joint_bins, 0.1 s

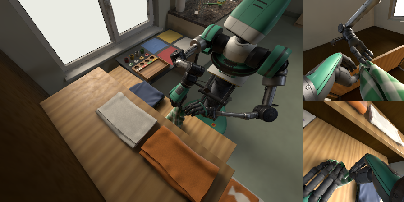R joints 92 12 -54 74 44 -107 58, 610 -47 311, -14 4 -99, 96 -25 -15, 0, tips 14 40 125, 22 49 125, 5 51 126, -13 47 122, -28 48 109. L joints 44 28 -54 97 -106 -39 135, 611 -1 294, 92 -40 4, 6 6 -100, 16, tips 15 -30 124, 21 -62 125, 4 -61 125, -13 -60 121, -28 -62 109. Torso joints 224. Base. Camera 994 158 949, -39 -43 -81, -69 72 -6

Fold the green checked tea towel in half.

128 128 128 128 128 128 128 0 128 128 128 128 128 128 128 128 128 128 128 128 128 128 128 128 128 128 127 127 127 129 25 128 127 128 128 129 128 128 129 128 128 129 128 128 129 128 128 128 128 128
